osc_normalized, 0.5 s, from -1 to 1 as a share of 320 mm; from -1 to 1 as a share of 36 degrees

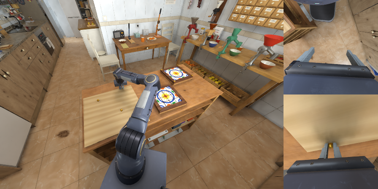R 317 -716 24, 13 -25 -96, 89 45 1, 16. L 406 183 323, 0 0 -100, 0 100 0, 110. Base. Head -79 47. Camera -13 -80 666, 13 -67 -73, -98 -20 0

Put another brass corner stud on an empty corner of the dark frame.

[-0.039, -0.010, 0.128, -0.006, -0.002, -0.014, 1.00, 0.000, 0.000, 0.000, 0.000, 0.000, 0.000, -1.00, 0.000, 0.000, 0.000, 0.000, 0.000]
